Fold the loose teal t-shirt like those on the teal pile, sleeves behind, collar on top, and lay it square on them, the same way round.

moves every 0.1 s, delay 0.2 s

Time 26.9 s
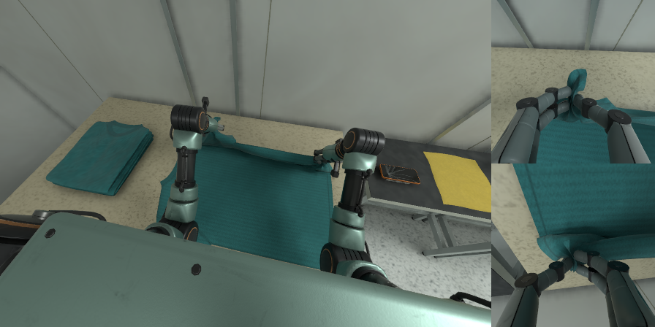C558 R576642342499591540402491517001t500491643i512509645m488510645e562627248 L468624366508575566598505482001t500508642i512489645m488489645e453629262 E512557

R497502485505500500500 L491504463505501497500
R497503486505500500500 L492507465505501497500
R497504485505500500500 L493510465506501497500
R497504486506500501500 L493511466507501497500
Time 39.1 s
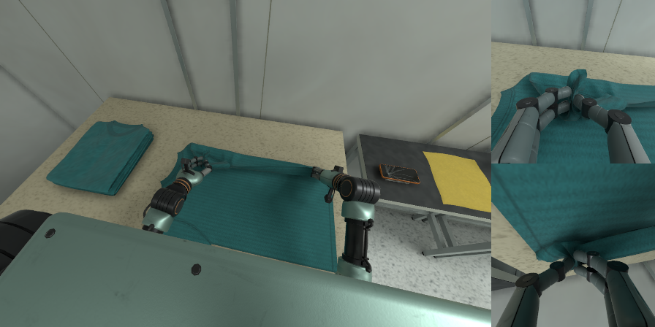C558 R575652334497574567402484513000t500492643i512508645m488508645e562630219 L458649342523540589597495477001t500508642i512490645m488490645e422620214 E512557

R500503497501500500500 L499507494
L499504496
hold
L500500499
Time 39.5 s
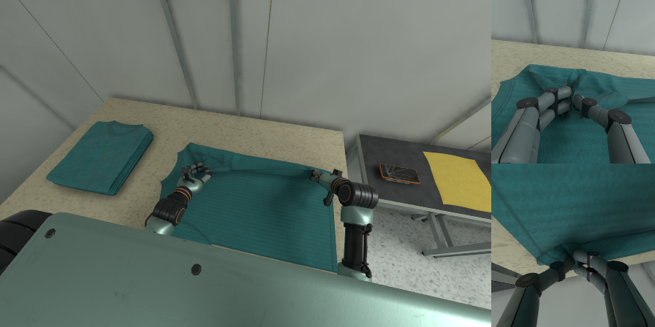C558 R574654333497573568402484513000t500492643i512508645m488508645e562630217 L457652340523537590597495477001t500508642i512490645m488490645e422619211 E512557

hold
R500499499
L500500499501500500500
R500500498501500500500 L500500498502500500500
R499501498 L500501496503500499500
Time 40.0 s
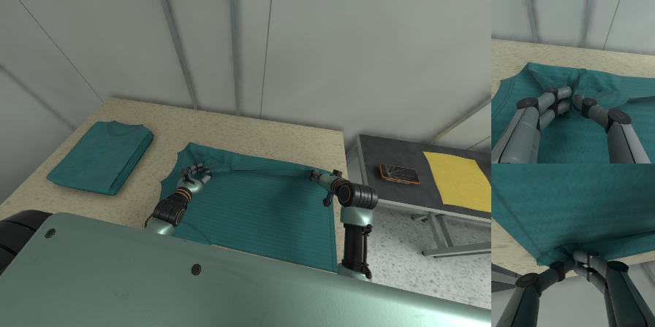C558 R574654333497573568402484513000t500492643i512508645m488508645e562630217 L457653339523537590597495477001t500508642i512490645m488490645e422619211 E512557

R499501498502500500500 L500501495505500499500
R500501497502500499500 L499502494506500499500
R500502497502500499500 L499502494505500499500
R500501498 L500502495504500499500t500481489i500518491m500517492
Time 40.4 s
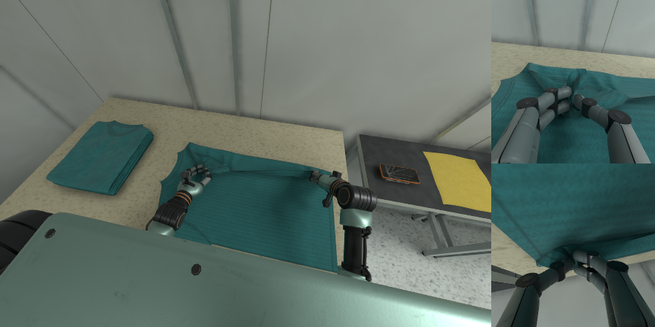C558 R574654332498572570402484513000t500492643i512508645m488508645e562630215 L457653338524531592597495477001t500508642i512490645m488490645e423618209 E512557

Rt500516492i500487494m500487494 L501500497t500486493i500514494m500513495
Rt500501499i500499499m500499499 L500500498t500489495i500511495m500510496
Rt500490503i500508502m500509502 Lt500494497i500507497m500506498
Rt500488503i500510502m500510502 Lt500503501i500499500m500498500
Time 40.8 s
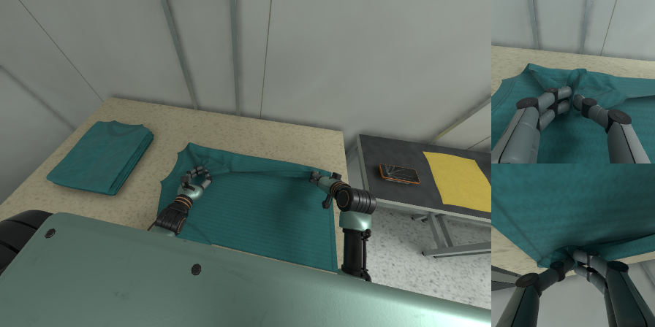C558 R574655332498571571402484513000t500492643i512509645m488508645e561630214 L457654337524528593597495477001t500508643i512490645m488490645e424618208 E512557

Rt500488503i500510502m500511502 Lt500510502i500493501m500493501
Rt500494501i500505501m500505501 Lt500511503i500492502m500492502
Rt500499500 Lt500510502i500493501
Rt500497500i500503500m500503500 Lt500506501i500494500m500495501
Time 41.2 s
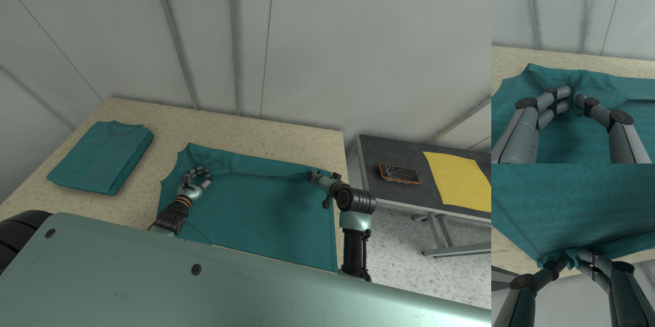C558 R574655332498571571402484513022t500480646i512519647m488519647e561630214 L457654337524528593597495477016t500517645i512484646m488484646e424618208 E512557

Rt500496500i500504500m500504500 Lt500506500i500494500m500494500
Lt500504500
hold
hold
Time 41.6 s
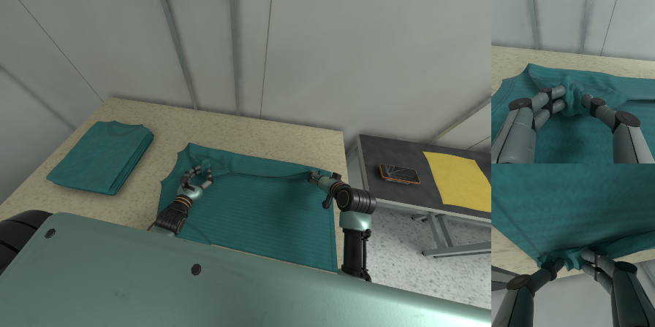C558 R574655332498571571402484513029t500476646i512522647m488522647e561630214 L457654337524528593597495477028t500524645i512478647m488478647e424618208 E512557

hold
Rt500497500i500504500m500503500 Lt500504500i500495500m500496500
Rt500495500i500506500m500505500 Lt500505500m500495500
Li500495500
hold
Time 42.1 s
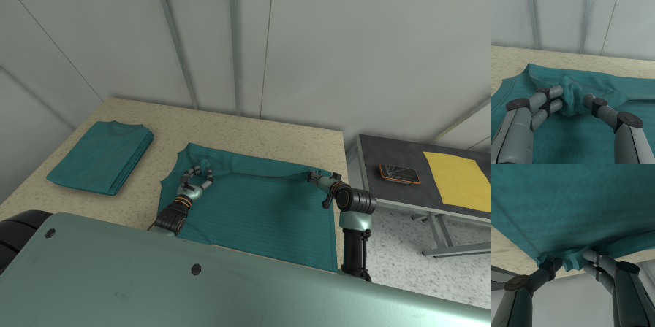C558 R574655332498571571402484513036t500473646i512526647m488526647e561630214 L457654337524528593597495477037t500528645i512474647m488474647e424618208 E512557

Li500499500
hold
Rt500497500i500503500m500503500 Lt500503500i500497500m500497500
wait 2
Li500499500
Rt500497500i500503500m500503500 Lt500503500i500497500m500497500
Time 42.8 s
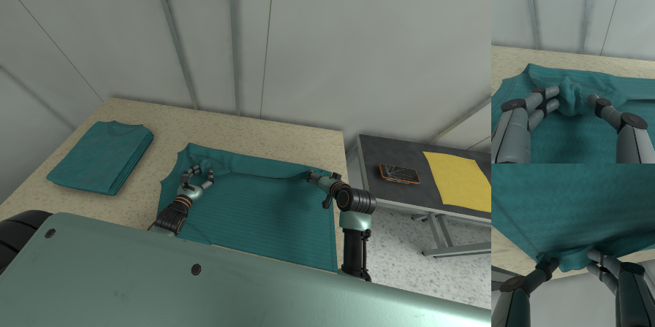C558 R574655332498571571402484513047t500468646i512531647m488531647e561630214 L457654337524528593597495477047t500533645i512469647m488469647e424618208 E512557

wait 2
Li500499500
R500499499 Lt500504500i500496500m500496500
R500498498 L500498499499500500500t500505500i500495500m500495500
R500496496498500500500 L500497498498500500500m500495500
R500494494496500501500 L499495496496500501500
R500491492495500501500 L499493495494500502500
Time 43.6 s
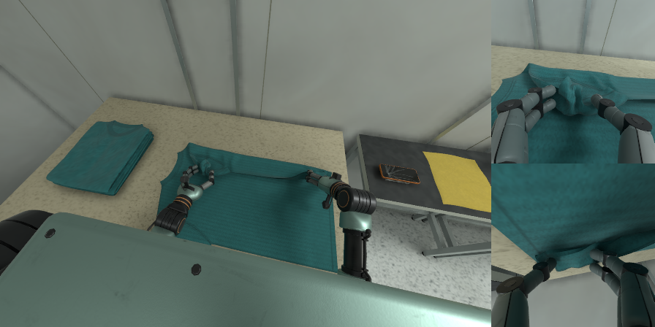C558 R574654331498571570402484513049t500466646i512533647m488533647e562630214 L457654336524529593597495477056t500537645i512464647m488464647e424617208 E512557

R501489490494500500500 L499491494492500502500
R501489489493500500500 L499490494492500502500
R500488489493499501500 L499490493491500502500
R500488489493499501500 L499491493491500502500
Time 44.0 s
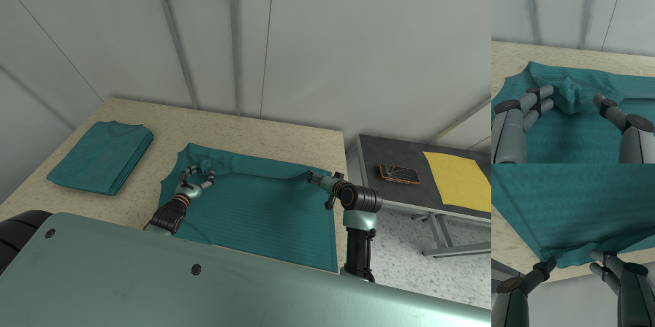C558 R574651328498576565402485514049t500466646i512533647m488533647e563630216 L457651334523538590597495477059t500539645i512463647m488462647e421616207 E512557

R501489490493500501500 L499491493491500502500
R501489490492500501500 L498490494492500503500
R501488489492500500500 L498490494492500503500
R501488489493500500500 L499491494491500502500
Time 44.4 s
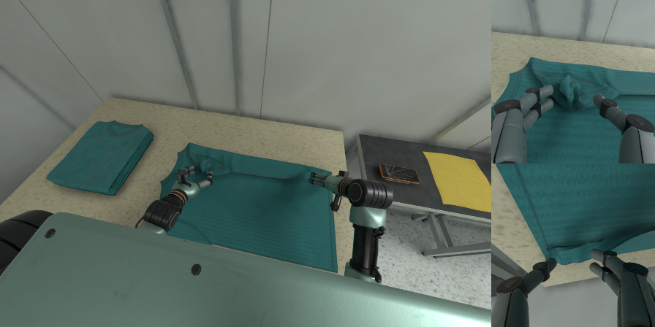C558 R575646323496584555402485515050t500466646i512533647m488533647e566630219 L456647331521551583597495478059t500539645i512463647m488462647e417615208 E512557

R500490490494499501500 L499491494492500502500
R500491491494499501500 L499492494493500502500
R500492493495500500500 L499494495495500501500
R500495496497500500500 L500496497496500500500
